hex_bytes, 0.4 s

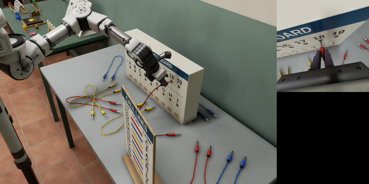R 103 671 952, 43 86 28, 54 0 -84, 14. Base. Camera 885, -1 60 80, 100 2 0

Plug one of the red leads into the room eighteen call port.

89C80A86380F80D7FDFFC800800800
